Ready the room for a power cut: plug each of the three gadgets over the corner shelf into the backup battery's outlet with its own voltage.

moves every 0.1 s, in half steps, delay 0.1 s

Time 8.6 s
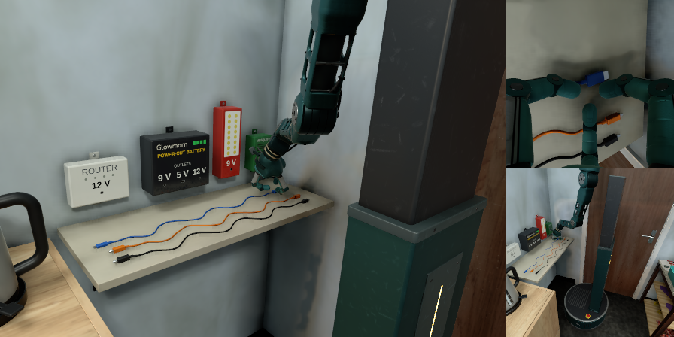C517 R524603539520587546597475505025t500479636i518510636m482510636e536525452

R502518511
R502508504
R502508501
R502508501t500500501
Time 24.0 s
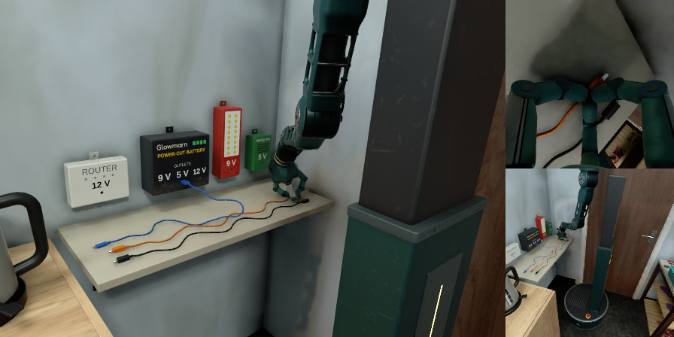C517 R542607531541588525582476449004t500489635i507504631m490506634e537527447

Rt500511493i490494494m513492490
Rt500509494i492496496m512493492
Rt500510493i492495495
R500504500t500515488i486492488m519489483
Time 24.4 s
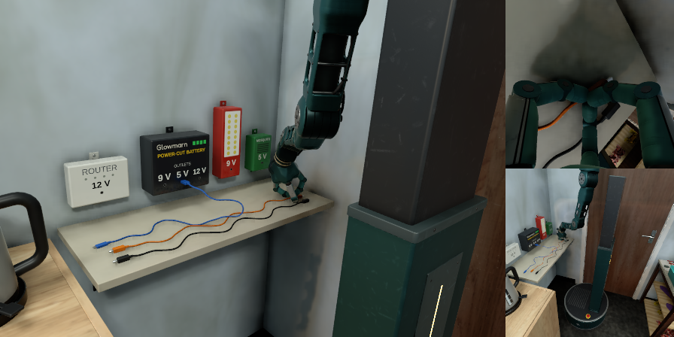C517 R542607530541588525582476449001t500490635i505503631m491505634e537527447

R500500500t500516487i485491487
R501492498i484491486m520488481
R501482498t500517487
R500470500t500515489i487492489m518490485
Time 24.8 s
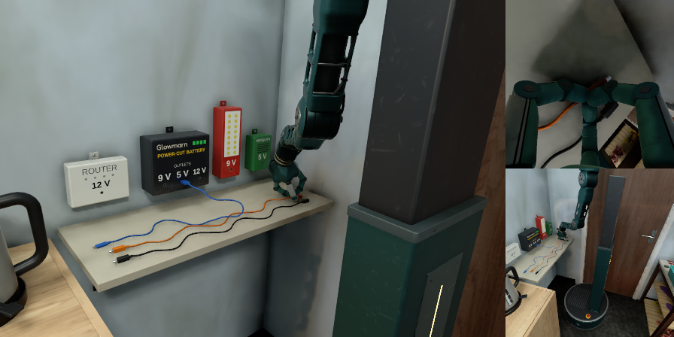C517 R542606530541588525582476449001t500490635i505503632m491505635e537528446

R500466500t500513491i489494491m515491488
R498478499
R500492500i488493490
Rm516491487
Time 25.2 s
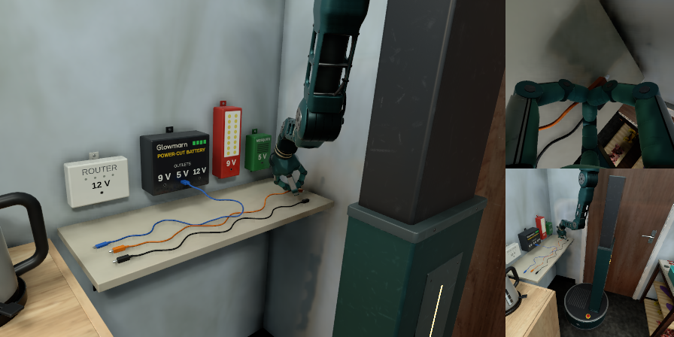C517 R542601530541588525582477449000t500491636i505503633m491505636e538528443

Rt500513490m516491486
hold
hold
hold
